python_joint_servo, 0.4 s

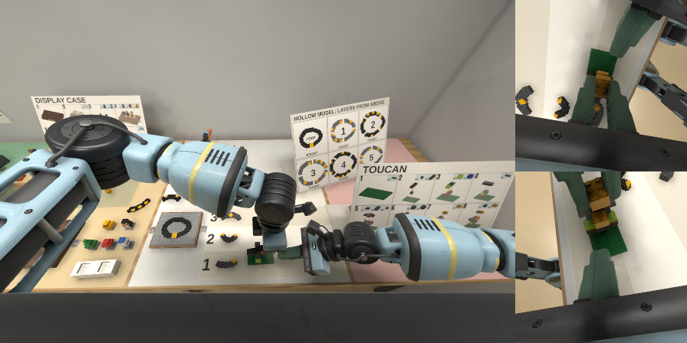R joints 77 54 -103 122 -105 19 -26, 317 -72 45, 5 79 -61, 100 -7 -1, 0. L joints 105 7 -105 109 83 -77 16, 332 -33 107, 0 1 -100, -100 -5 0, 15. Torso joints 474. Base. Head 0 48. Camera 146 0 592, 67 0 -74, 0 -100 0
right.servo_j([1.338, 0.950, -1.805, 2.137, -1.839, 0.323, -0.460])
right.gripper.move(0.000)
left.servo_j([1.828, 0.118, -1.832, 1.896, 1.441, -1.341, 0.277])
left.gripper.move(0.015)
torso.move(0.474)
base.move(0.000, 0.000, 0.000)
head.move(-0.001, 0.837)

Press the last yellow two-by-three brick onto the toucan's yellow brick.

right.servo_j([1.306, 0.915, -1.790, 2.110, -1.893, 0.324, -0.420])
right.gripper.move(0.001)
left.servo_j([1.826, 0.121, -1.834, 1.898, 1.437, -1.337, 0.276])
left.gripper.move(0.000)
